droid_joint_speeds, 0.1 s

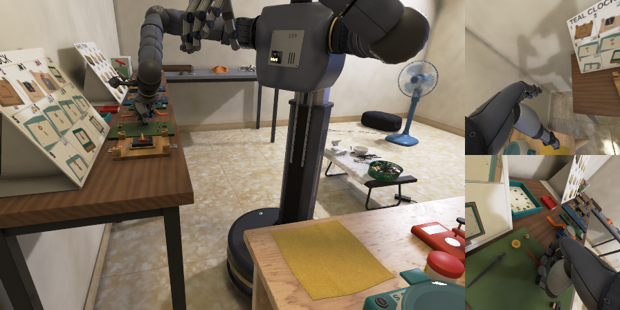R joints 101 39 -126 98 -97 95 -19, 496 -321 868, 0 0 -100, -25 -97 0, 0, tips 18 35 106, 19 54 109, 7 45 64, -10 43 57, -22 42 52. L joints 87 33 -54 97 58 -103 50, 591 156 1153, 0 0 -100, -100 0 0, 96, tips 15 12 123, 21 -106 124, 4 -106 125, -13 -107 122, -28 -104 102. Torso joints 677. Base. Camera 946 544 1166, -67 -63 -40, -69 72 2

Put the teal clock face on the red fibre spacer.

[0.00, 0.00, 0.00, 0.00, 0.00, 0.00, 0.00, 0.92, 0.000, -0.025, 0.000, 0.001, 0.057, 0.001, 0.000, -0.001, 0.017, 0.001, -0.011, 0.011, -0.004, -0.010, 0.009, 0.00, 0.00, 0.00, 0.00, 0.00, 0.00, 0.00, 0.00, 0.000, 0.000, 0.000, 0.000, 0.000, 0.000, 0.000, 0.000, 0.000, 0.000, 0.000, 0.000, 0.000, 0.000, 0.000, 0.000, 0.000, 0.000, 0.00]
